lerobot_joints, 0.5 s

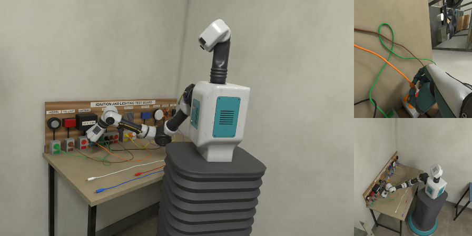R joints 16 34 98 24 -82 -58, 490 -477 63, 12 -65 -75, 65 62 -44, 2, tips 18 34 106, 19 57 108, 7 45 63, -10 43 56, -22 41 51. Torso joints 339. Base. Camera 386 826 555, -26 -94 -22, -96 24 12
{"j1.pos": 16.2, "j2.pos": 33.8, "j3.pos": 98.3, "j4.pos": 24.1, "j5.pos": -81.9, "j6.pos": -58.1, "grip.pos": 2, "thumb_x.pos": 17.5, "thumb_y.pos": 33.9, "thumb_z.pos": 106.3, "index_x.pos": 18.8, "index_y.pos": 57.3, "index_z.pos": 107.9, "middle_x.pos": 6.8, "middle_y.pos": 45.0, "middle_z.pos": 62.6, "ring_x.pos": -10.0, "ring_y.pos": 42.9, "ring_z.pos": 55.9, "little_x.pos": -21.7, "little_y.pos": 41.3, "little_z.pos": 51.2, "t1.pos": 339.1, "forward.pos": 0.0, "left.pos": 0.0, "turn_left.pos": 0.0}

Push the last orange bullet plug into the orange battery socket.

{"j1.pos": 25.2, "j2.pos": 30.0, "j3.pos": 81.3, "j4.pos": 14.4, "j5.pos": -79.8, "j6.pos": -57.2, "grip.pos": 0, "thumb_x.pos": 18.4, "thumb_y.pos": 44.4, "thumb_z.pos": 101.3, "index_x.pos": 20.4, "index_y.pos": 48.0, "index_z.pos": 102.3, "middle_x.pos": 6.8, "middle_y.pos": 45.0, "middle_z.pos": 63.0, "ring_x.pos": -10.2, "ring_y.pos": 42.4, "ring_z.pos": 55.9, "little_x.pos": -21.0, "little_y.pos": 40.6, "little_z.pos": 52.0, "t1.pos": 339.1, "forward.pos": 0.0, "left.pos": 0.0, "turn_left.pos": 0.0}
